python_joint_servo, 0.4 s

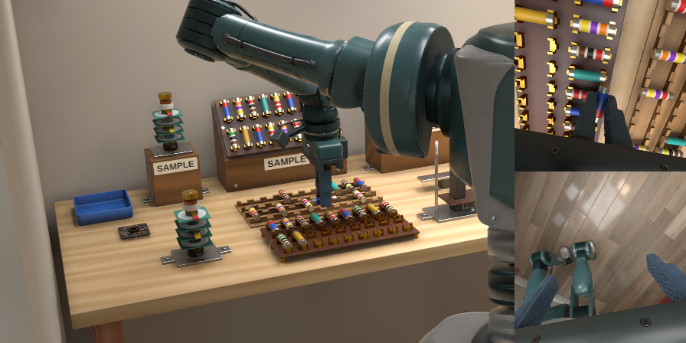R joints -6 118 27 128 124 -87 46, 306 -294 289, 0 0 -100, 0 -100 0, 110. L joints 8 105 -36 113 94 -59 -32, 310 478 58, 0 0 -100, 75 66 0, 11. Torso joints 373. Base. Camera -1017 -179 648, 81 48 -34, 49 -87 -7
right.servo_j([-0.108, 2.065, 0.478, 2.235, 2.166, -1.522, 0.797])
right.gripper.move(0.110)
left.servo_j([0.139, 1.835, -0.630, 1.976, 1.642, -1.024, -0.562])
left.gripper.move(0.011)
torso.move(0.373)
base.move(0.000, 0.000, 0.000)

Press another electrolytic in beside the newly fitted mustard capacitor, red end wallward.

right.servo_j([-0.109, 2.064, 0.477, 2.236, 2.165, -1.520, 0.798])
left.servo_j([0.169, 2.021, -0.830, 2.148, 1.669, -0.808, 0.357])
left.gripper.move(0.000)
